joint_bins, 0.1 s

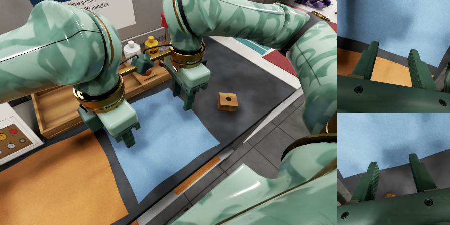R joints 91 56 -64 135 144 -134 43, 399 -222 75, -1 0 -100, 100 -10 -1, 46. L joints 106 4 -82 108 135 -121 62, 390 -49 78, 0 0 -100, -99 -10 0, 45. Torso joints 184. Base. Head -34 54. Camera 199 -42 385, 48 -33 -81, -57 -82 0

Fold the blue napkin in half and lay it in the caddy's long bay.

123 127 129 131 123 129 124 106 124 126 127 127 124 128 123 104 128 128 128 128 128 128
